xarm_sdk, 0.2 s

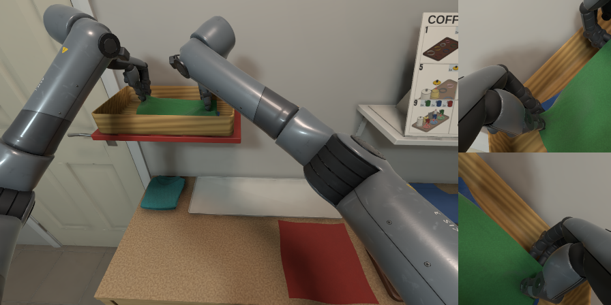R 708 139 416, 6 3 -100, 96 28 6, 26, tips 17 25 124, 25 68 125, 6 68 124, -13 40 67. L 677 321 446, 12 -2 -99, -98 15 -13, 0, tips 16 -39 125, 24 -53 126, 6 -51 124, -14 -43 56. Base. Head 6 38. Camera 136 9 673, 78 8 -62, 10 -99 0
right.set_servo_cartesian([708.3, 138.8, 416.5, 176.3, -0.4, 106.2])
right.set_gripper_position(233)
right.move_thumb(16.9, 25.3, 123.9)
right.move_index(25.4, 68.1, 124.8)
right.move_middle(5.6, 68.3, 124.5)
right.move_ring(-13.1, 40.1, 66.8)
left.set_servo_cartesian([677.1, 320.5, 446.0, -172.7, -0.1, -98.4])
left.set_gripper_position(0)
left.move_thumb(16.1, -38.7, 124.9)
left.move_index(24.0, -53.1, 125.7)
left.move_middle(5.6, -51.3, 124.4)
left.move_ring(-13.5, -42.6, 56.2)
base.move(0.0, 0.0, 0.0)
head.move(5.9, 38.1)

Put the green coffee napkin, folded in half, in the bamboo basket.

right.set_servo_cartesian([707.2, 146.5, 420.3, 176.4, 0.0, 106.2])
right.set_gripper_position(231)
right.move_thumb(16.9, 25.0, 123.6)
right.move_index(25.9, 68.4, 125.0)
right.move_middle(5.6, 68.2, 124.5)
right.move_ring(-13.3, 40.1, 66.7)
left.set_servo_cartesian([677.0, 320.7, 446.1, -172.7, -0.1, -98.4])
left.move_thumb(21.1, -75.5, 107.2)
left.move_index(22.4, -33.2, 117.0)
left.move_middle(5.6, -36.2, 115.5)
left.move_ring(-13.4, -42.3, 56.4)
base.move(0.1, 0.0, 0.0)
